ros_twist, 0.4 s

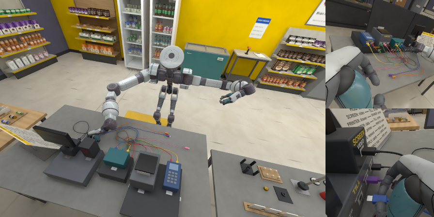R 976 -503 23, 58 -10 -81, -13 -99 3, 3, tips 24 40 134, 29 71 136, 9 57 78. L 442 520 346, -21 -74 -64, -97 26 1, 10, tips 24 -37 133, 26 -80 135, 9 -54 93. Base. Camera 1440 126 1013, -74 -9 -67, -20 98 9

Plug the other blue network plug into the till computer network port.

right_twist: {linear: {x: 0.018, y: 0.001, z: -0.001}, angular: {x: 0.18, y: 0.05, z: -0.10}}
right_gripper: {position: 0.000}
right_thumb: {thumb_x: 0.003, thumb_y: 0.003, thumb_z: -0.003}
right_index: {index_x: 0.000, index_y: 0.000, index_z: 0.000}
right_middle: {middle_x: 0.000, middle_y: -0.002, middle_z: 0.002}
left_twist: {linear: {x: 0.000, y: 0.000, z: 0.000}, angular: {x: 0.00, y: 0.00, z: 0.00}}
left_gripper: {position: 0.010}
left_thumb: {thumb_x: 0.000, thumb_y: 0.000, thumb_z: 0.000}
left_index: {index_x: 0.000, index_y: 0.000, index_z: 0.000}
left_middle: {middle_x: 0.000, middle_y: 0.000, middle_z: 0.000}
cmd_vel: {linear: {x: 0.000, y: 0.000}, angular: {z: 0.000}}
